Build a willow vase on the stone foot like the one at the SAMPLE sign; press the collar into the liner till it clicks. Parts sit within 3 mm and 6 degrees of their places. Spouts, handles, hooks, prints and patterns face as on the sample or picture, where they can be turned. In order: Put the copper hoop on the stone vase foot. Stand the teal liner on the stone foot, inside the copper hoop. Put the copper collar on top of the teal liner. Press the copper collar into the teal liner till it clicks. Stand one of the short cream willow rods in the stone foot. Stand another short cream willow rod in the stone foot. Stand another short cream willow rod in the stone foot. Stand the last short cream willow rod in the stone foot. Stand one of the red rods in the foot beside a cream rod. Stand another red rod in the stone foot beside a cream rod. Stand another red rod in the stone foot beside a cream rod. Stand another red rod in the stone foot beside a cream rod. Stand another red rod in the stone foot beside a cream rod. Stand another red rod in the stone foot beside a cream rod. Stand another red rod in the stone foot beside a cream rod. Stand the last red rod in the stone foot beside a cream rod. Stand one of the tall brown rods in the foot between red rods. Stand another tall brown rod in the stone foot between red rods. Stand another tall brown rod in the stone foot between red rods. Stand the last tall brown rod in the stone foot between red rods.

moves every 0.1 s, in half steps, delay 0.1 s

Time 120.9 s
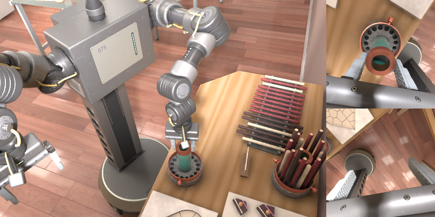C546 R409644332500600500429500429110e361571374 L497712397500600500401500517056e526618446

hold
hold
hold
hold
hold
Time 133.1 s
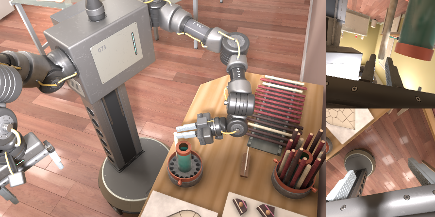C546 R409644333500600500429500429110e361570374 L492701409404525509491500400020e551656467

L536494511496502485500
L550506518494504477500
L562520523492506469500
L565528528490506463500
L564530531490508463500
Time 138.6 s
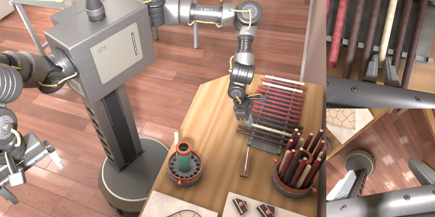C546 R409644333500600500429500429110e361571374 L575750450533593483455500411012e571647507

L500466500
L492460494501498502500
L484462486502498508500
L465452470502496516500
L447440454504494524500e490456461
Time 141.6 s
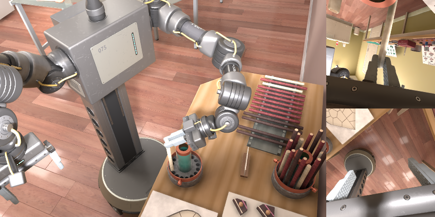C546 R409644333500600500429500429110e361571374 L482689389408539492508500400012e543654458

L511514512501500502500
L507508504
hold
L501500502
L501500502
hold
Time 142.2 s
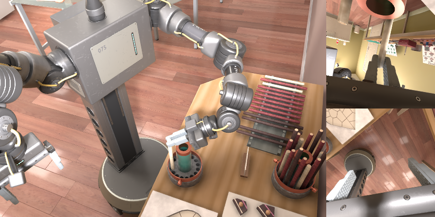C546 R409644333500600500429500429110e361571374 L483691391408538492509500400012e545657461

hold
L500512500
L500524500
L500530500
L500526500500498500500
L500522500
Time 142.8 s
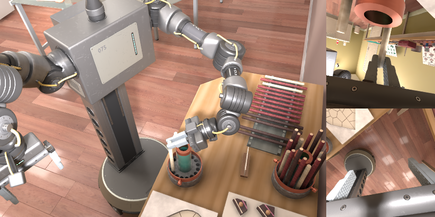C546 R409644333500600500429500429110e361571374 L483695391408538492508500400012e545659461

L500516500
L500514500
L498516501
L500520500
L500522500
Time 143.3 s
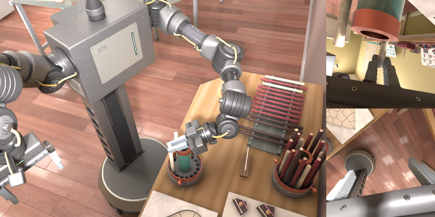C546 R409644333500600500429500429110e361571374 L483700391408538491509500400012e544662461

L501522502
L501522502
L500516500
L500508500
L500504500
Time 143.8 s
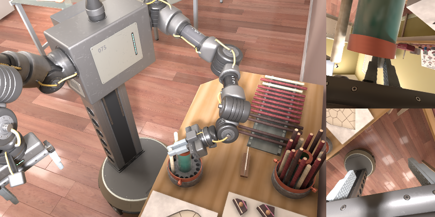C546 R409644333500600500429500429110e361571374 L483706391408537492509500400012e543664460

hold
hold
L500502500500500500510
L500502500500500500508
hold
L500502500
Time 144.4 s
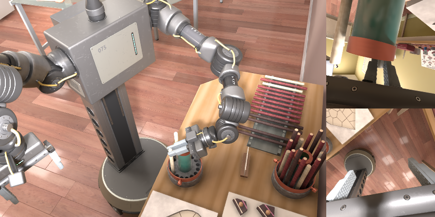C546 R409644333500600500429500429110e361571374 L483706391408538491509500400021e543664460

hold
hold
L506490500
L515476502
L522468505
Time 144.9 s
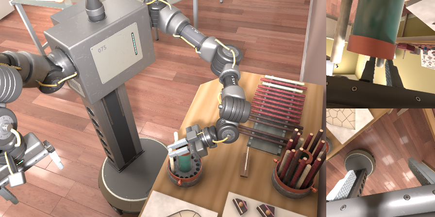C546 R409644333500600500429500429110e361571374 L484705391408538491509500400020e543664460

L520474507499502498500
L527484518498502494500
L545492536496504486500
L565500557496506478500e548462549
L577508573495506472500e560452565
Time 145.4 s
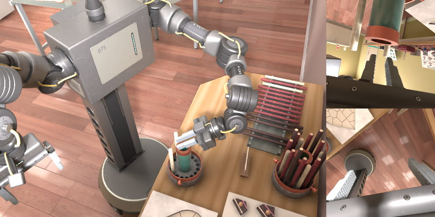C546 R409644332500600500429500429110e361571374 L493700396411544493507498400020e548658464

L579516581494508469500e553458569
L580520582494508469500e548464566
L580522582495508466500
L580526582495508466500e537458571
L578526585495510466500e533454570
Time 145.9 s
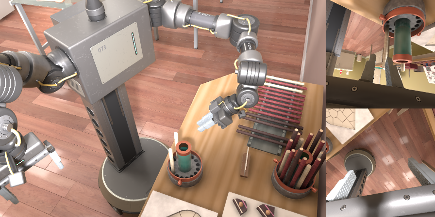C546 R409644333500600500429500429110e361571374 L515705418427568495499491400020e562647482

L578526585494510469500e531460570
L578528585494508469500e524468574
Re501502502 L578528583496508468500e521476573
L576530584495508466500e518482576
L577530581495508466500
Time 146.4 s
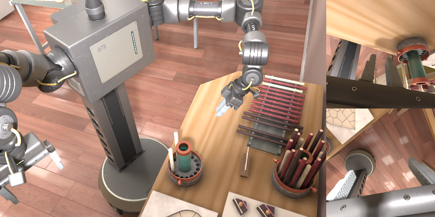C546 R409644333500600500429500429110e360570374 L536713441450586495488488401020e570638502

L579526581494508469500
L578530583494508469500
L578532585495508466500
L577530581495508466500
L577530579494508469500e497500582
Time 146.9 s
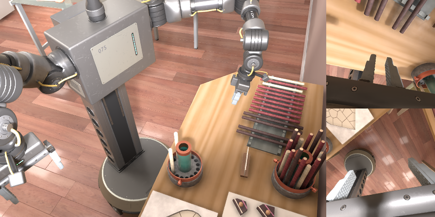C546 R409644333500600500429500429110e361571375 L557721463477597493477487403020e572636524

L577530579494508469500
L577530581495508466500
L577530581495508466500
L579528581494508469500
L580526582494508469500
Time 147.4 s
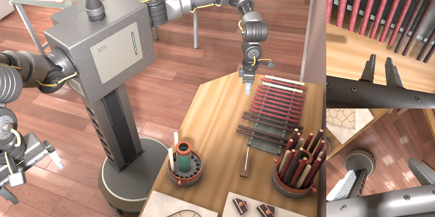C546 R409644333500600500429500429110e361571374 L576728482503599488467490406020e570639547

L580526582493506467500
L579524581493506465500
L576520577493508467500
L573518574494508469500
L562518562495506472500
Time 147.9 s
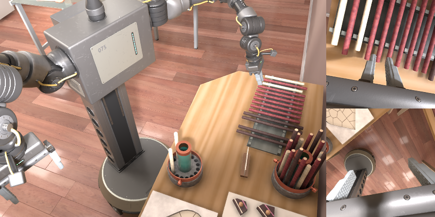C546 R409644333500600500429500429110e361571374 L599735505534592481458497409020e561644570

L545516544495504481500
L527518526497502488500
L513520511498502494500
L502516501
hold
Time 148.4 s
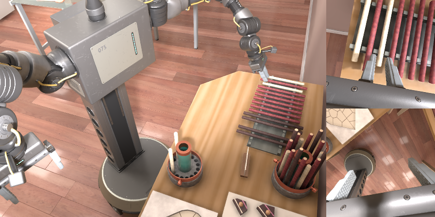C546 R409644333500600500429500429110e361571374 L608741514544587477455500411020e556646579

hold
hold
L499514498
L499528498500498500500
L498534501
L498530501
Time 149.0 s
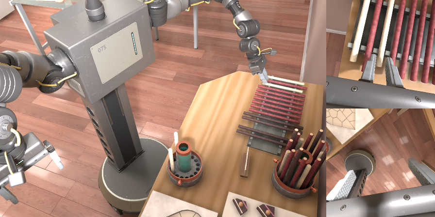C546 R409644333500600500429500429110e361571374 L608744514545587477455500411020e557647578

L500522500
L500514500
L500506500
L500502500
hold
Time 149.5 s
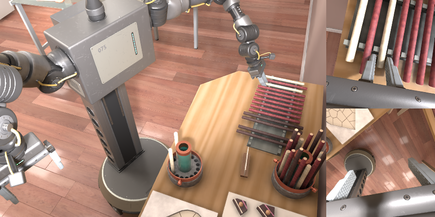C546 R409644333500600500429500429110e361571374 L607749514545587478455500411020e558649575

L500500500500500500479
hold
hold
hold
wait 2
L500484500
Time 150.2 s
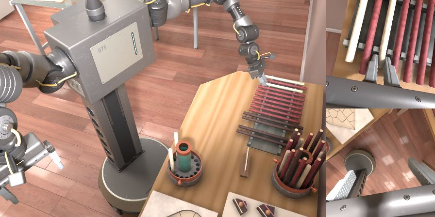C546 R409644333500600500429500429110e361571374 L607749514545587478455500411012e558649575

L498468499
L495464495500498500500
L488468487499496504500
L472464466495490512500
L455458446491484519500
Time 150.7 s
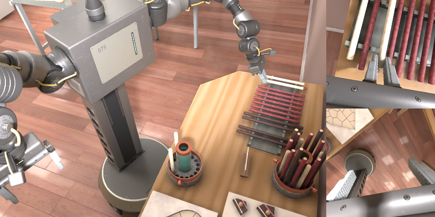C546 R409644333500600500429500429110e361571374 L606742512543587478458498409012e557647577

L444456430490480523500e524484467
L439458425489478528500e529480451
L438458421489478528500
L436460422489478528500
L437464424489478528500
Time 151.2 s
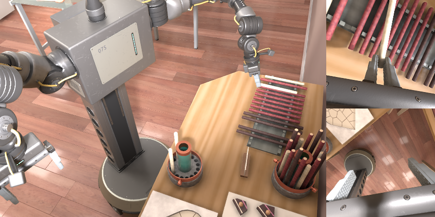C546 R409644333500600500429500429110e361571374 L590730493527593475478481404012e562643568

L436466422487476528500
L437466419487476528500
L437466419487478528500
L438466421487478528500
L438468421487478528500e513484449
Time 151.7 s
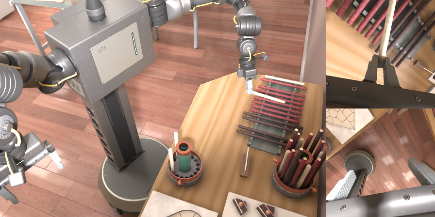C546 R409644333500600500429500429110e361571374 L573721472509594468505468406012e568640555

L438468421487476528500
L438466423488476526500
L438466421488478526500
L438466421487478528500
L438466423487478528500
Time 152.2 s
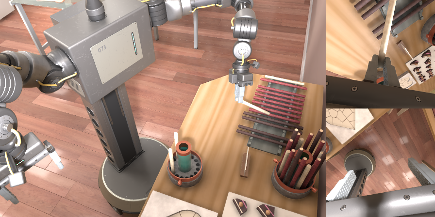C546 R409644333500600500429500429110e361571374 L556712451494591458534462414012e571638541

L438462423487476528500
L438460423486476526500e504496453
L438460421486478526500e504498451
L440460421487478528500e501502450
L440462423489478528500e501506448
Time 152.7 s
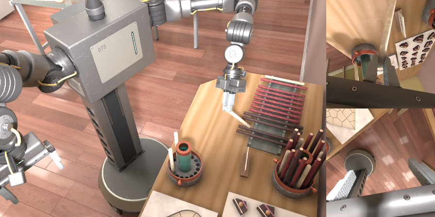C546 R409644333500600500429500429110e360570374 L540702430482582445560465428012e572638528

L440462423488476526500e500510444
Re500500500 L443462424486476526500e495508443
L442466422486478526500
L442470422486478526500
L441470418487476528500
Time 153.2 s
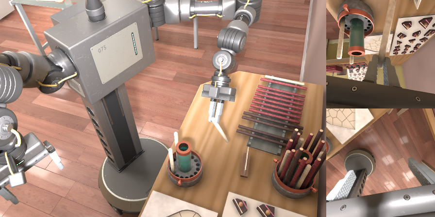C546 R409644333500600500429500429110e361571374 L524692409476569432581476447012e572640512

L444476420487476528500
L446482419488478526500e479524429
L447490423488478524500e475530430
L454498434489480521500e479536443
L462504450490484517500e481538458
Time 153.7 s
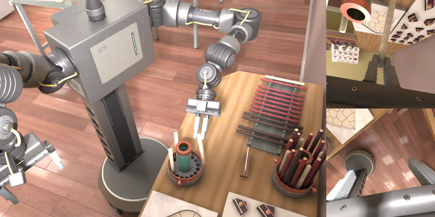C546 R409644333500600500429500429110e361571374 L509688388476555420594493467012e567647493

L472510472493490512500
L481514492496494507500
L489514505
L490514511
L494508508
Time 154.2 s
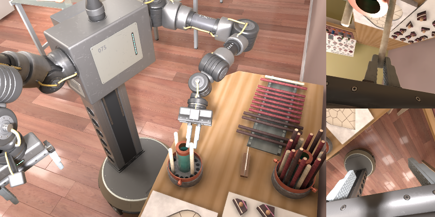C546 R409644333500600500429500429110e361571374 L503691383478550416597500474012e563655487

hold
L501500502
hold
L501502502
L500512500
L500524500
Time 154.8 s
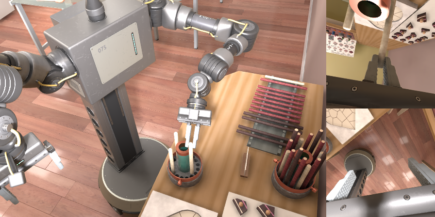C546 R409644333500600500429500429110e361571374 L503692384478550416597500474012e563656487

L500528500
L500526500
L501520502
L501516502
L500514500
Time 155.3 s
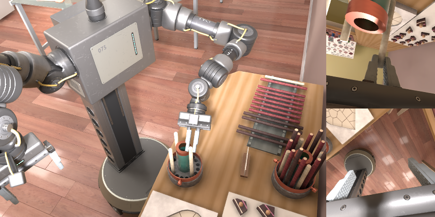C546 R409644333500600500429500429110e361571374 L503698384478550416597500474012e563661488

L500516500
L500520500
L500524500
L500524500
L501520502
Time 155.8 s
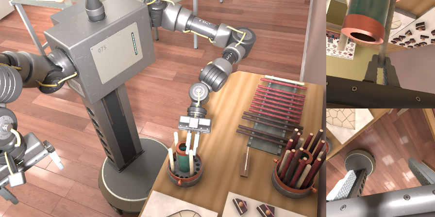C546 R409644333500600500429500429110e361571374 L503703384478550416597500474012e562666489

L501514502e501504504
L500510500
hold
L500502500
hold
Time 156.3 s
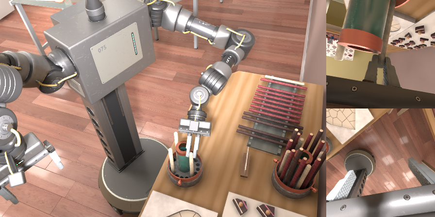C546 R409644333500600500429500429110e361571374 L503706384478550416597500474012e561668490

hold
L500502500500500500510
L500502500500500500508
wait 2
L501492504
L504476514
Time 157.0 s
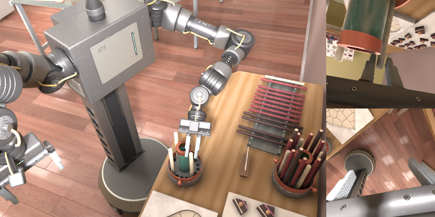C546 R409644333500600500429500429110e361571374 L503707384478550416597500474020e561668490

L505470519
L508474521502502499500
L515484527503506495500
L528494542504510491500
L543504561507518486500
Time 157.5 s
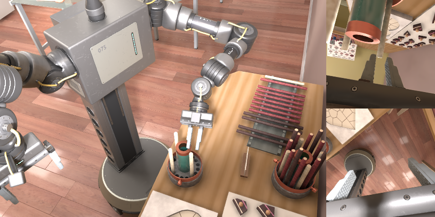C546 R409644333500600500429500429110e361571374 L505701390477552418596498472020e564663494

L557510576509524481500e528458573
L564516587510526477500
L567520588512528476500
L564524587512528476500
L567526588512528476500
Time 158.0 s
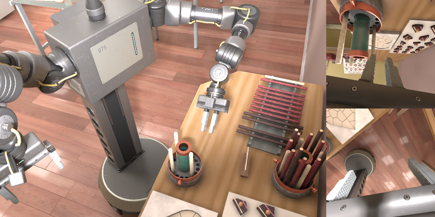C546 R409644333500600500429500429110e361571374 L521705411470564429585484450020e571654513

L567526588510526477500e505470573
L567526588510526477500e502470570
L567524588512528474500e499472560
L567526588512528476500e496478557
L566526586512526476500e495480551
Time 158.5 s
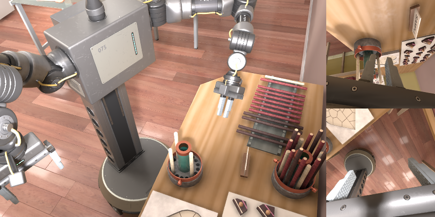C546 R409644333500600500429500429110e361571374 L539712435470577443565472429020e572646533

L568526587512526476500e492484550
L567528588512526476500e489486546
L569528589510526477500e491484546
L568528587510526477500
L569528589512528474500
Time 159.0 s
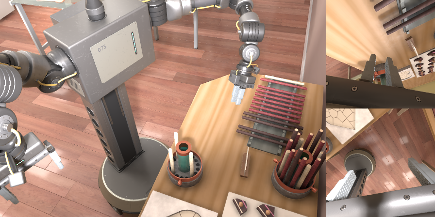C546 R409644333500600500429500429110e360570374 L557719459476587458539469413020e570642546

L568526587512528474500
L568526586512526476500
L568526586512526476500
L570528585510526477500
L570528587510528475500
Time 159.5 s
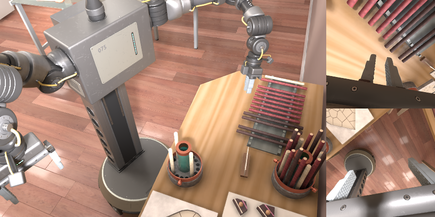C546 R409644333500600500429500429110e361571374 L576726482488595472509473404020e567641556

L568526587512528474500e490496532
L570524587512526474500e487498530
L572522585512526476500e489500528
L570522587512526476500e487502528
L570518585510528475500
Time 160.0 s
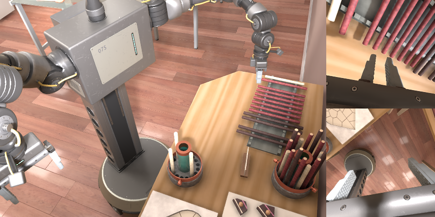C546 R409644333500600500429500429110e361571374 L595733506504598483480484403020e564641565

L567518582510526477500
L563518574511524479500
L553516560508520481500
L537516546507514486500
L522518529504508491500
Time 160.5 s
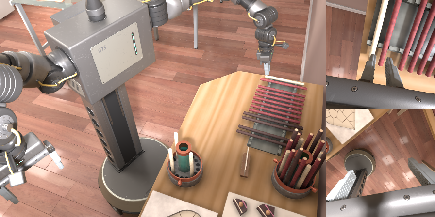C546 R409644333500600500429500429110e361571374 L612738525519597488458498410020e560643572

L509518510501504496500
L502516501
hold
hold
hold
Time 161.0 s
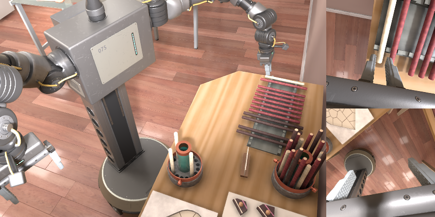C546 R409644333500600500429500429110e361571374 L614741527522597489455500411020e560644572

hold
L498514501
L498528501
L500534500
L500530500
L500522500
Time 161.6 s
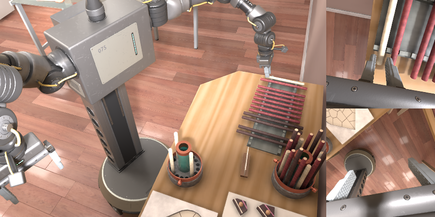C546 R409644333500600500429500429110e361571374 L614746527521597489455500411020e561646571

L498514501
hold
L500502500
L500502500500500500479
hold
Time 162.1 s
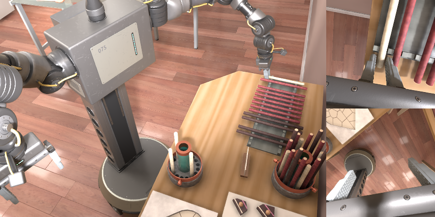C546 R409644333500600500429500429110e361571374 L614749527522597489455500411020e561647570

hold
hold
hold
hold
L500480500
L498462499
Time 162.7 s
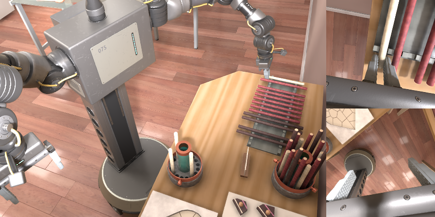C546 R409644333500600500429500429110e361571374 L613749527521597489455500411012e561647570

L491456490501498504500
L479458476502496508500
L461454454502494516500e511480480
L443450434502492524500e521476463
L435450424503490528500e527476452
